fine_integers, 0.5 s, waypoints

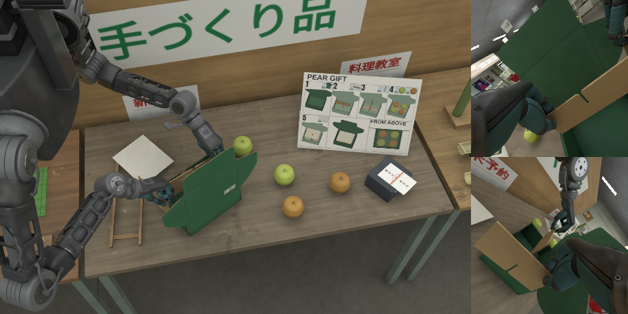R 274 -46 1000, 31 -16 -94, 70 71 11, 0, tips 15 38 124, 24 51 126, 6 53 125, -10 43 56. L 421 128 989, 19 -7 -98, -67 72 -18, 0, tips 15 -37 124, 24 -50 125, 6 -52 124, -10 -43 55. Base. Camera 581 -816 2349, -5 57 -82, 100 4 -4
27441,-4606,99971,10772,25668,-396,0,1506,3818,12389,2383,5134,12562,623,5335,12484,-1033,4282,5635,42112,12788,98868,-11120,27675,-2066,0,1523,-3658,12445,2358,-4966,12506,627,-5156,12407,-1030,-4327,5545,0,0,0

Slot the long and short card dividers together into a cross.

29134,-3523,100062,11473,25139,269,0,1610,4540,12098,2316,4722,12359,599,5114,12377,-1056,4209,5626,42274,12613,98739,-10583,26998,-1598,0,1673,-4782,12056,2202,-4427,12294,602,-4911,12292,-1028,-4331,5538,-20,-8,0
